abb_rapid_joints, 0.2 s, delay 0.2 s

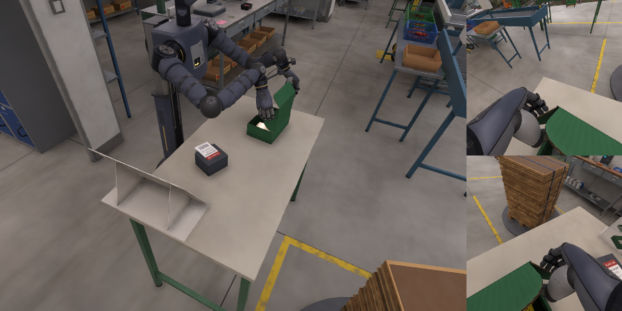R joints 70 25 -71 103 43 -109 138, 567 -87 991, 22 32 -92, 41 -89 -21, 31, tips 15 24 125, 21 70 125, 4 69 125, -12 70 121, -27 71 109. L joints 48 23 -35 100 24 -105 87, 610 155 991, 9 -38 -92, -69 -69 21, 30, tips 15 -24 124, 21 -71 125, 4 -69 125, -12 -70 121, -27 -71 109. Torso joints 721. Base. Camera 783 -1200 1721, -25 69 -68, 92 38 4
T_ROB_R: MoveAbsJ [70.0,25.0,-71.4,103.0,43.1,-109.4,137.7], vmax, fine, tool0;
T_ROB_R: g_MoveTo 30.6;
T_ROB_R: Set_thumb [15.3,24.0,124.7];
T_ROB_R: Set_index [20.8,70.3,125.1];
T_ROB_R: Set_middle [4.4,69.0,125.0];
T_ROB_R: Set_ring [-12.4,69.8,121.1];
T_ROB_R: Set_little [-27.5,71.4,109.3];
T_ROB_L: MoveAbsJ [47.7,22.6,-34.7,99.7,23.8,-105.0,87.0], vmax, fine, tool0;
T_ROB_L: g_MoveTo 30.4;
T_ROB_L: Set_thumb [14.6,-24.5,123.9];
T_ROB_L: Set_index [20.7,-70.6,125.5];
T_ROB_L: Set_middle [4.5,-69.3,124.8];
T_ROB_L: Set_ring [-12.4,-69.7,121.4];
T_ROB_L: Set_little [-27.3,-71.4,109.0];
Set_torso [721.0];
Set_base [0.0,0.0,0.0];

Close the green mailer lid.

T_ROB_R: MoveAbsJ [70.2,25.4,-71.7,103.3,42.8,-109.0,136.6], vmax, fine, tool0;
T_ROB_R: g_MoveTo 29.9;
T_ROB_R: Set_thumb [15.4,24.2,124.7];
T_ROB_R: Set_index [20.9,69.6,125.1];
T_ROB_R: Set_middle [4.4,69.1,124.9];
T_ROB_R: Set_ring [-12.3,69.9,121.1];
T_ROB_R: Set_little [-27.6,71.4,109.3];
T_ROB_L: MoveAbsJ [47.6,23.2,-35.0,100.0,23.7,-104.1,85.7], vmax, fine, tool0;
T_ROB_L: g_MoveTo 30.1;
T_ROB_L: Set_thumb [14.5,-24.7,123.9];
T_ROB_L: Set_index [20.7,-69.8,125.7];
T_ROB_L: Set_middle [4.5,-68.4,125.2];
T_ROB_L: Set_ring [-12.2,-69.8,121.4];
T_ROB_L: Set_little [-27.3,-71.5,108.9];
Set_base [0.1,0.0,0.0];
